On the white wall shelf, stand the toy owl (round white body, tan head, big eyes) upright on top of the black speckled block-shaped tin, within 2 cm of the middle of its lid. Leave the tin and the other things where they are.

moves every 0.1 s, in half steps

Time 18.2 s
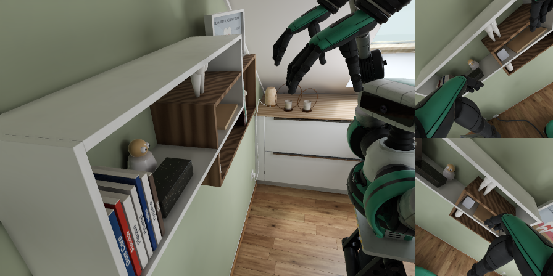C528 R556543441500600500405500532096t515488623i521606624m504606625r487607622l472604602e618561470 L551544383500600499595499468096t515512623i521394624m504394625r487393622l472396602e598567338

hold
hold
Li501500500r500511501l500502501
Li502500500m501500500r500542494l502524507
Li502500500m502500500r502563467l506554496
Lr503549448l507560468
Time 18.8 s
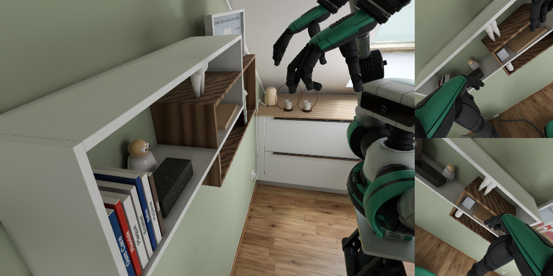C528 R556543441500600500405500532096t515488623i521606624m504606625r487607622l472604602e618561470 L551544383500600499595499468096t515512623i523395624m505394625r489452601l476440605e598567338

Lr502521458l505536455
Ll501510466
Ll500499485
Li500502501r500499495
L491504502496506507500t500494501i500509501m500506500r500499496l500499497
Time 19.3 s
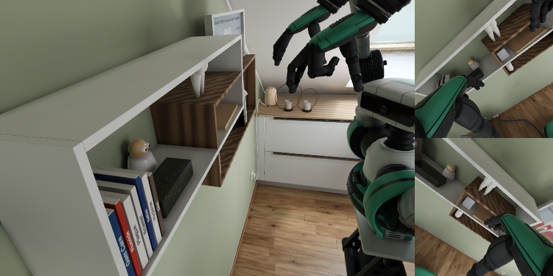C528 R556543441500600500405500532096t515488623i521606624m504606625r487607622l472604602e618561470 L551544383500600499595500468096t515512623i523396625m506394625r490460567l478461561e598567338

L478510506491516516500t500489501i500514501m500512500
L462518510487524523500t500488501i501512500m500512500
L447524510485526525500t500487500i501510500m500512500l501500500
L441528510485526525500t500495500i500504500m500505500
L439528510485526525500t500494500i500503500m500505500
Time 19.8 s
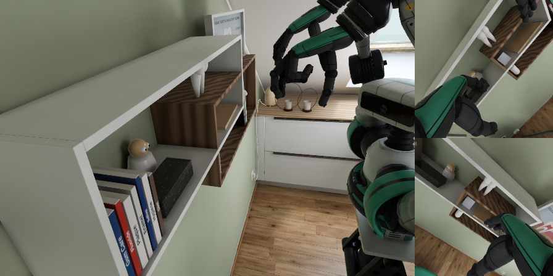C528 R556544441500600500405500532096t515488623i521606624m504606625r487607622l472604602e618561470 L538550385479597489585512448069t515496624i524413626m506410625r490460566l479461560e595571334

L441528510485526525500t500495500m500502500
L440526512486526527500t500486500i500505500m500506500r500500498l500500498
L440526512486526527500t500498500i500501500m500502500r500500499l500501500
L441526510487526525500t500503500r500500501l500500501
L442528509485526525500i500498500r500500501l500500501
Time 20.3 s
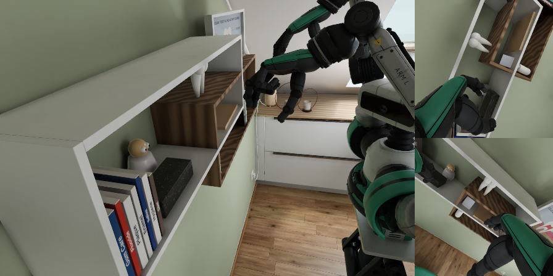C528 R556544441500600500405500532096t515488623i521606624m504606625r487607622l472604602e618561470 L522556388456588484567521429061t515491624i524415626m506414625r490460566l479461560e589577328

L440528508484526527500
L439528510486526527500
L439526510487526525500
L439526510487526525500
L438526507485526525500
